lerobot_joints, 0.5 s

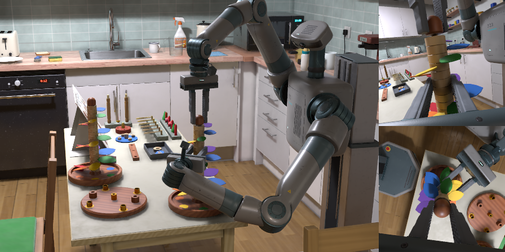R joints 152 -15 -143 84 -6 64 119, 532 105 336, 0 0 -100, 98 22 0, 34. L joints 44 32 -31 87 138 -91 -68, 532 105 222, -46 -89 0, -89 46 0, 39. Torso joints 568. Base. Camera 866 1934 868, -16 -95 -29, -99 16 0
{"right_j1.pos": 151.8, "right_j2.pos": -15.5, "right_j3.pos": -143.5, "right_j4.pos": 83.8, "right_j5.pos": -5.8, "right_j6.pos": 64.5, "right_j7.pos": 119.0, "right_grip.pos": 27, "left_j1.pos": 44.3, "left_j2.pos": 31.8, "left_j3.pos": -30.5, "left_j4.pos": 87.5, "left_j5.pos": 138.0, "left_j6.pos": -91.3, "left_j7.pos": -67.6, "left_grip.pos": 30, "t1.pos": 568.3, "forward.pos": 0.0, "left.pos": 0.0, "turn_left.pos": 0.0}

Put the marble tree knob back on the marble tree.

{"right_j1.pos": 141.3, "right_j2.pos": -5.3, "right_j3.pos": -125.1, "right_j4.pos": 83.7, "right_j5.pos": -30.1, "right_j6.pos": 70.6, "right_j7.pos": 107.5, "right_grip.pos": 36, "left_j1.pos": 44.4, "left_j2.pos": 31.9, "left_j3.pos": -30.6, "left_j4.pos": 87.4, "left_j5.pos": 137.9, "left_j6.pos": -91.4, "left_j7.pos": -67.6, "left_grip.pos": 21, "t1.pos": 568.2, "forward.pos": 0.0, "left.pos": 0.1, "turn_left.pos": 0.0}
